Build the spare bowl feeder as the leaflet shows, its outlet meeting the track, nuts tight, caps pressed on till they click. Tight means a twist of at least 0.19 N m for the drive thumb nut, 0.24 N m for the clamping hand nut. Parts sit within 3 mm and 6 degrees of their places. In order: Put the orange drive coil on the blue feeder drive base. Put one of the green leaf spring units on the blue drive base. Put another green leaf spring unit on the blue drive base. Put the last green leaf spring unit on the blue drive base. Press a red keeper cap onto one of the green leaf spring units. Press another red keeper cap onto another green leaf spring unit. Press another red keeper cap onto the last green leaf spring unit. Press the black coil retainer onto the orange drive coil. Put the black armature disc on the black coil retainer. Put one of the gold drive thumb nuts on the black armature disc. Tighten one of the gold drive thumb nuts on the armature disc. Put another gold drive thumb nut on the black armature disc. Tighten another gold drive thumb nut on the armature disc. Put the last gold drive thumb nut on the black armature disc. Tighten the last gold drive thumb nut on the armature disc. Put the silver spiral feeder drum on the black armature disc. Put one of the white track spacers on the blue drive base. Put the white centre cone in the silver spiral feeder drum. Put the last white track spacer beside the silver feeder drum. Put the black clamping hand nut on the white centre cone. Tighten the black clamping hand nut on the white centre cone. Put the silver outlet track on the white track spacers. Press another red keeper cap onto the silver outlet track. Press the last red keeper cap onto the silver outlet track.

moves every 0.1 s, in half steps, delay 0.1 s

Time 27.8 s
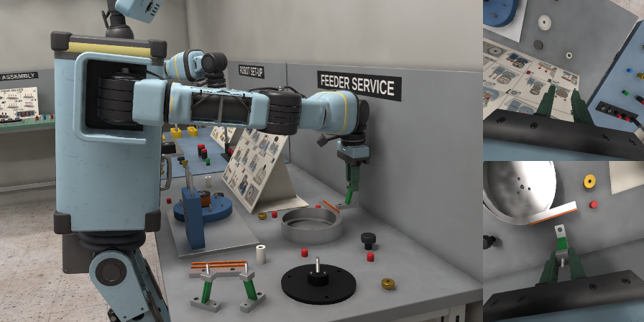C515 R573602554500600500479500598019e520539499 L474570652500600500458500591031e407522687

R419452505500486500500
R401464505500482500500
R387478505499480503500
R382486508499478503500
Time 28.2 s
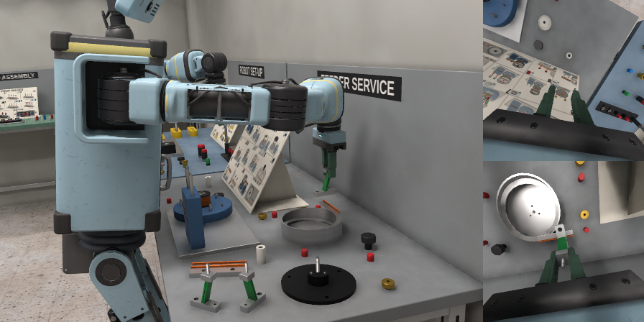C515 R554593555501600500468500595019e522535486 L474570652500600500458500591031e407522687

R382490508499478503500
R379492507501478502500
R379492507501480502500
R379492507499480503500
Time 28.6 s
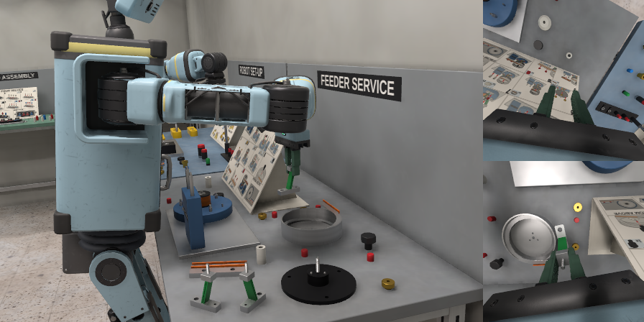C515 R529591556501600500453500588019e522535479 L474570652500600500458500591031e407522687

R379492510499478503500
R379492510501478502500
R378492508500478500500
R384494507500478500500
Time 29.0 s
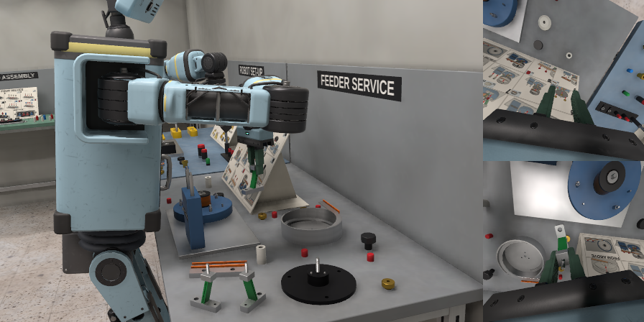C515 R503589557500600500440500580019e522535481 L474570652500600500458500591031e407522687

R393496507499480503500
R412500506499484503500
R437504504501488502500
R463506504
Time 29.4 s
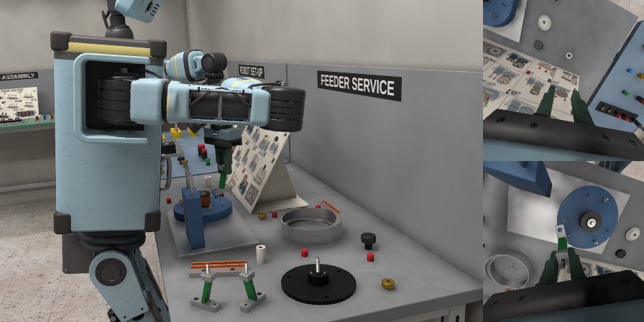C515 R482589558500600500430500571019e521536491 L474570652500600500458500591031e407522687

R483506502500498500500
R496502500
hold
hold
R500500500
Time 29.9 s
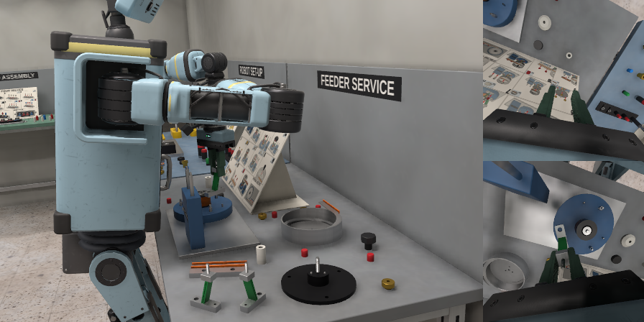C515 R479590558500600500429500570019e521538494 L474570652500600500458500591031e407522687

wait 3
R500502500
R500506500
R500510500498498501500
R500510500
R498510501
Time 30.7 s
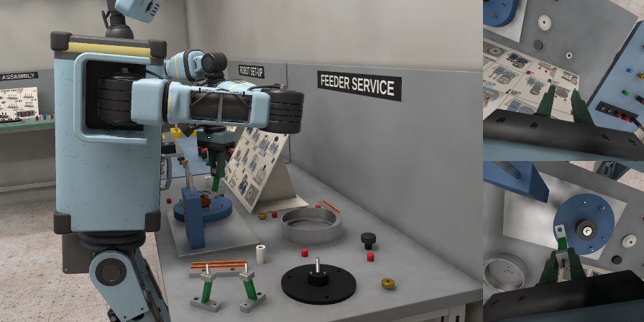C515 R479591558500600500428500570019e521538494 L474570652500600500458500591031e407522687

R498510501
R500510500
R501510502500498500500
R501512502
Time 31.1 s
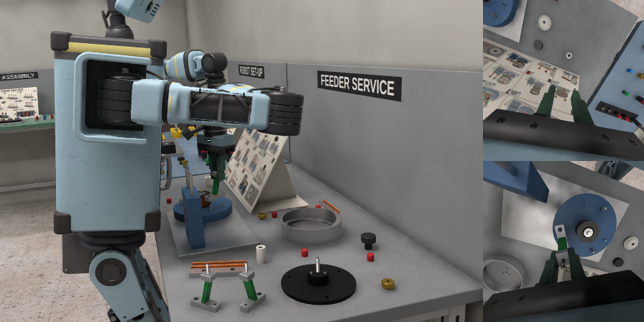C515 R479593558500600499428500569019e521540494 L474570652500600500458500591031e407522687

R500512500
R500510500
R500510500
R500510500
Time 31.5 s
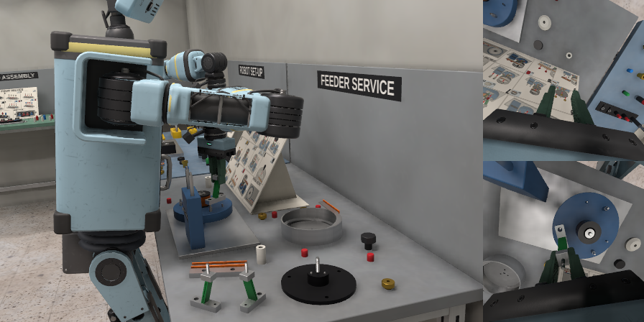C515 R479596558500600499427500569019e520541494 L474570652500600500458500591031e407522687

R500510500
R500510500
R500510500
R500510500
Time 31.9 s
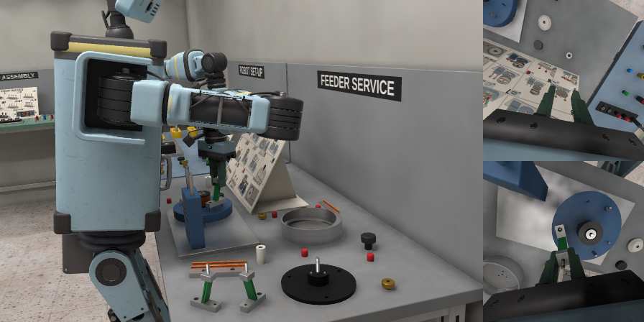C515 R479598559500600499427500569019e520542494 L474570652500600500458500591031e407522687

R499510498
R499510498
R500510500
R500508500
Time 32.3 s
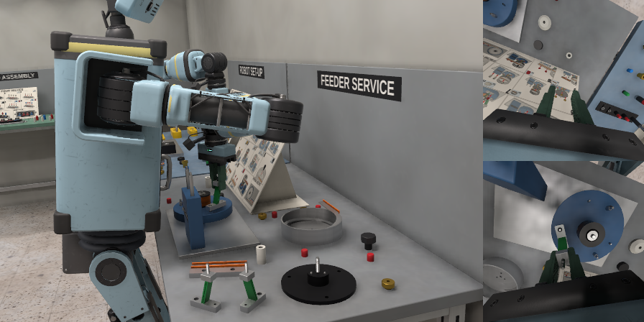C515 R479600558500600500428500569019e520543494 L474570652500600500458500591031e407522687

hold
hold
hold
R500500500500500500512
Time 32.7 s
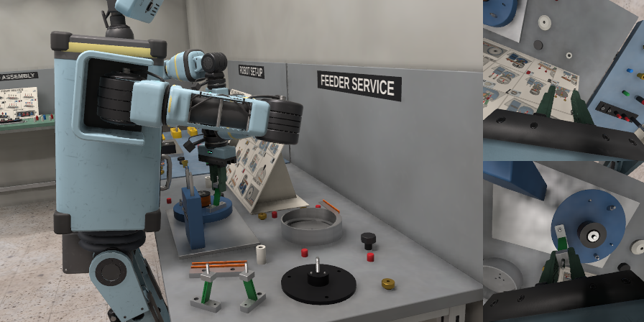C515 R479601559500600499427500569019e520544494 L474570652500600500458500591031e407522687

hold
hold
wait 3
R500498500
R500494500
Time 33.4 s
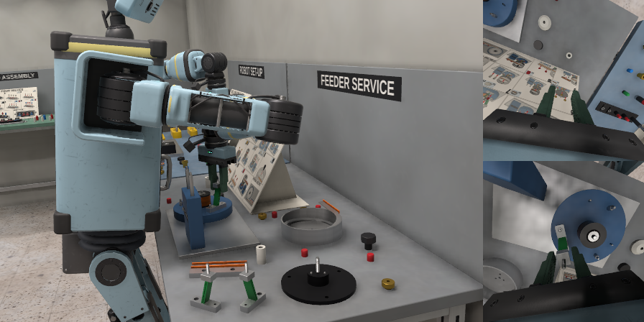C515 R479601558500600499427500569031e520544494 L474570652500600500458500591031e407522687

R500482500
R500468500
R502456499
R504446495500502500500
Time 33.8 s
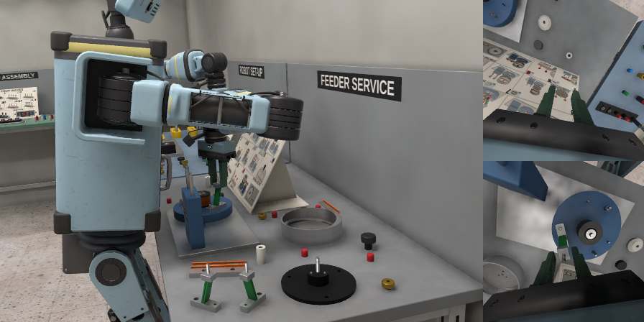C515 R479596558500600500427500569031e520542494 L474570652500600500458500591031e407522687

R513450482500508500500
R524462465500516500500
R539478445500524500508
R552496427498532501500
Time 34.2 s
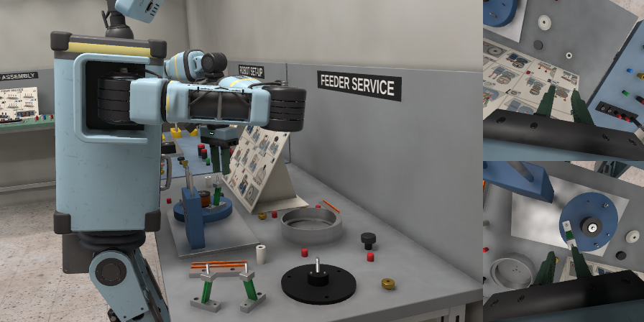C515 R483587553500600500433500575031e522536489 L474570652500600500458500591031e407522687

R561510414498538501500
R564518407500540500500
R565520405500542500500
R565518405497542499500
